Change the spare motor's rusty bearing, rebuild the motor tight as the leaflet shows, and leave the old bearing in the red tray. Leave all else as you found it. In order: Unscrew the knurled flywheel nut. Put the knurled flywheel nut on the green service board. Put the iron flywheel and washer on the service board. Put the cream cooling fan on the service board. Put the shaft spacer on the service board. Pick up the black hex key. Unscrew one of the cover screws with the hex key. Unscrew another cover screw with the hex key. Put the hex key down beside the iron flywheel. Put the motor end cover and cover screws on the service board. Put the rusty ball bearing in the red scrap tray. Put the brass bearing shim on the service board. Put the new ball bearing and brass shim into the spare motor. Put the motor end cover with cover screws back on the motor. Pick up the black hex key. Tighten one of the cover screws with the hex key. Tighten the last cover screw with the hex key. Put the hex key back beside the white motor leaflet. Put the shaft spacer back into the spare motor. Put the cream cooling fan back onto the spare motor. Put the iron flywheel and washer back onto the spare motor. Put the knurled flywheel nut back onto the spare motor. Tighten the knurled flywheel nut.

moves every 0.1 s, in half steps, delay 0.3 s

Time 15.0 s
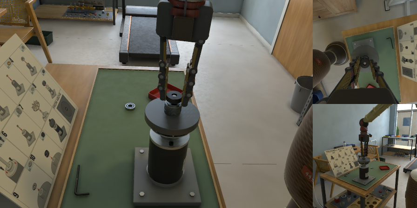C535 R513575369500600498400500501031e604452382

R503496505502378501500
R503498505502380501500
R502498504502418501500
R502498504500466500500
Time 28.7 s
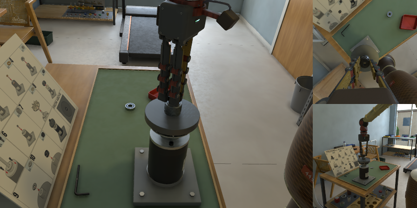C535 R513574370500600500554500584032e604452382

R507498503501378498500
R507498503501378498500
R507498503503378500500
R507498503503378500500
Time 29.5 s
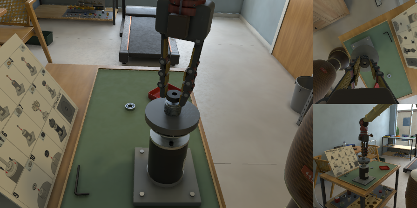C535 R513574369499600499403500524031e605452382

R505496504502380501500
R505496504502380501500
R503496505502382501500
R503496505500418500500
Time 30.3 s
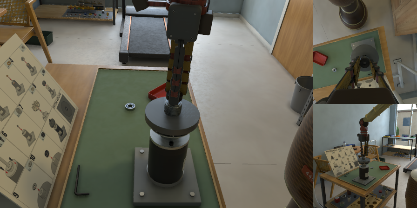C535 R513574370500600499487499401031e605452382

hold
hold
hold
hold
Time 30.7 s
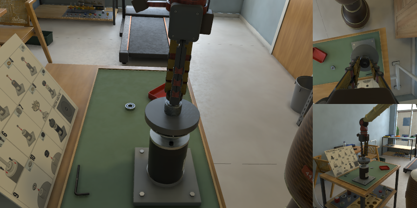C535 R514574370500600499490499400031e605452382

hold
hold
hold
R502498501500500500510
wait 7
R502496501500504500500
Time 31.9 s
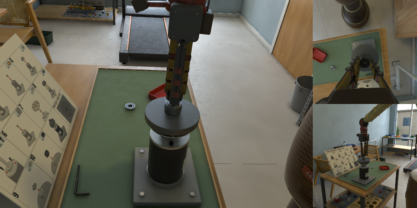C535 R513574370500600499490499400032e605452382

R503496503500542500500
R505496504500584500500
R505496504500608500500
R502496501500618500500
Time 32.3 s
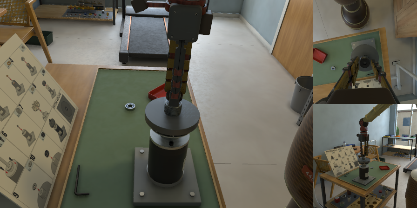C535 R513574370500600500486499401042e604453382

R502496501500622500500
R502498501500622500500
R503498500500620500500
R503496500498620499500
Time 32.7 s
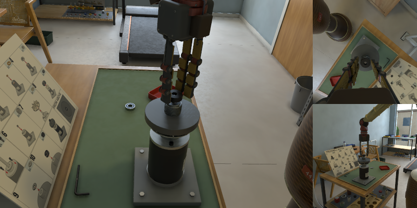C535 R514574370500600500419500442042e605452382

R502496501498622499500
R502496501500622500500
R502498501500622500500
R502498501500620500500
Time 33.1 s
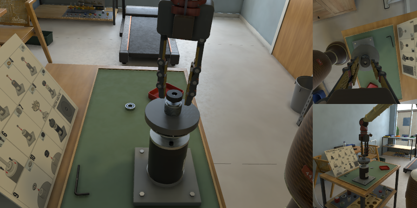C535 R514574370500600500404500527042e605452382

R503498503500620500500
R503496503500622500500
R503496500499622502500
R503496500499622502500
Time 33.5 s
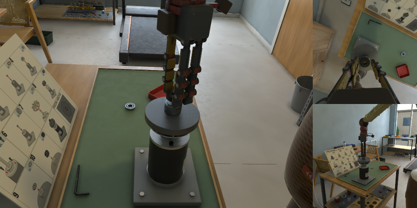C535 R513574370500600500460500592042e604453382

R503498500498622499500
R502496501498620499500
R500496503500620500500
R503496503500622500500
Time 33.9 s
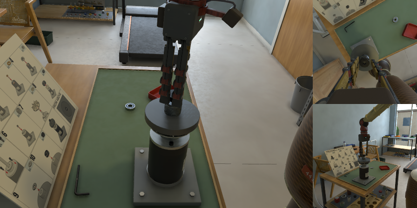C535 R514574370499600500537500593042e605452382

R504498501500622500500
R503498500500622500500
R502498501499620502500
R502496501499620502500
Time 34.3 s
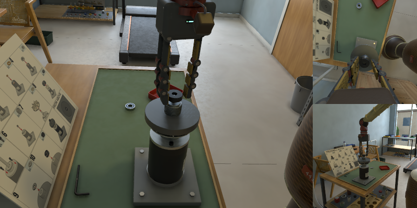C535 R514574370500600500598500518042e605453382

R502496501500622500500
R502496501500620500460
R503498500500586500460
R503498500500538500460
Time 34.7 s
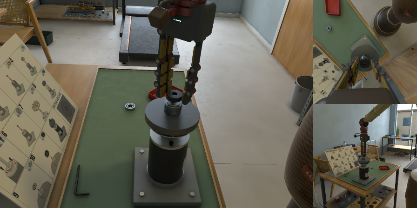C535 R514574370500600500576500434042e605453382

hold
R502496501
R502496501499500502463
hold
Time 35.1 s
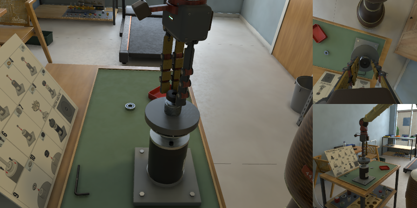C535 R514574370500600500535500406041e605453382

hold
hold
hold
R502496501500498500500
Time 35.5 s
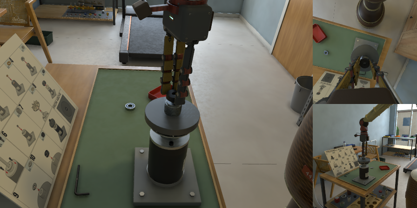C535 R514574370500600500534500406032e605453382

R502496501500464500500
R502496501500416500500
R502496501500386500500
R502496501500380500500
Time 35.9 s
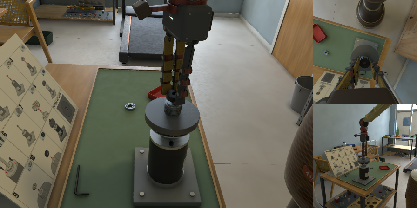C535 R514574370500600500537500407032e605453382

R502496501500380500500
R503496500500378500500
R503496500500378500500
R503496500500378500500
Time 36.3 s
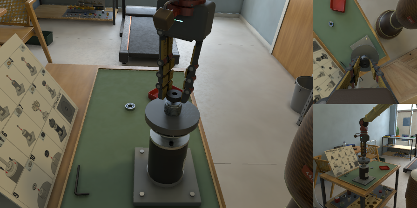C535 R513574370500600500593500463032e605453382

R506496499500378500500
R506496499500378500500
R506496499500378500500
R507496501500378500500
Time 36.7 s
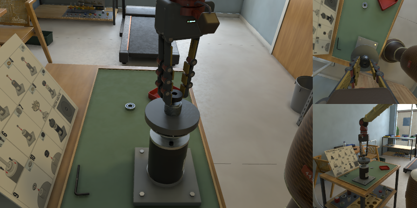C535 R513574370500600500592500540032e605453382

R507496501500378500500
R507496501501380498500
R507496501501380498500
R506496502501378498500
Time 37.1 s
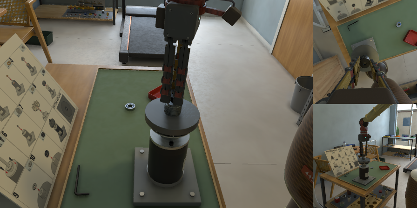C535 R513574370499600500514501599032e605453382

R507496503503378500500
R507496503503378500500
R506496502503378500500
R505496504501378498500
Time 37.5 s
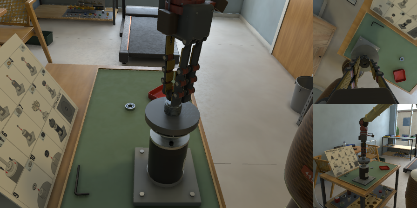C535 R513574370499600499441500581031e605453382

R505496504501378498500
R505496504501380498500
R505494504502380501500
R505494504502378501500
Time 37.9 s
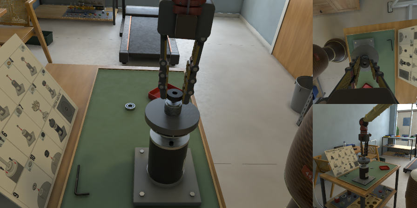C535 R513574369499600499400499492031e605453382

R505494504500378500500
R502494504501380498500
R502496504501414498500
R503496503500462500500
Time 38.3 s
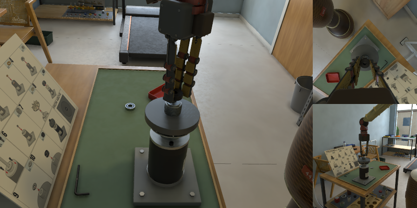C535 R514573370499600500444499417031e606452382

hold
hold
R496474505
R488456511500508500500
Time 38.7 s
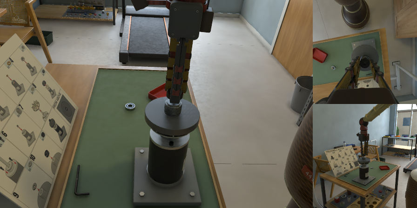C535 R514573370500600499490499400031e605453382

R472460519502536501500
R459486526500566500500
R441510532500584500500
R433526536500594500500
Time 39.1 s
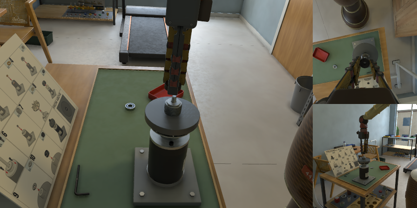C535 R512568371500600499485499401031e606452383

R434538537500598500500
R441544535500598503500
R450552529500596503500
R457560524500596503500
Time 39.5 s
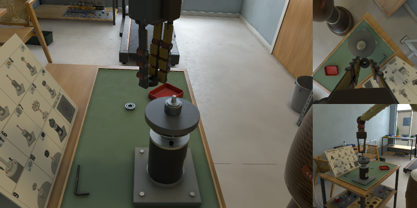C535 R501570377501600500436500423031e596457384

R465568518502598501500
R472572516502598501500
R476574514500598503500
R479576514500598503500
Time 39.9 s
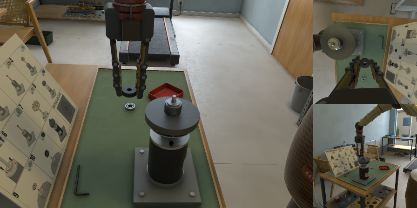C535 R489582383501600499401501485031e583466387

R478578511500598503500
R478580511499594502500
R482580509499580502500
R487578507502562501500
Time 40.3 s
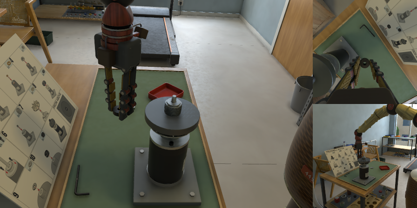C535 R482601387500600500421500562031e574476388

R495578503502536501500
R501580498
R504570498
R504554498
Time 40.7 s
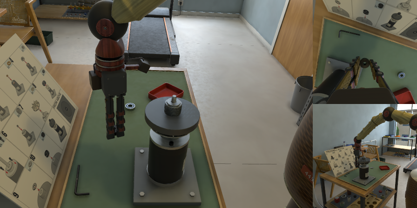C535 R478616389501600500461500592031e566488389

R503534500
R504520498
R501506498
hold
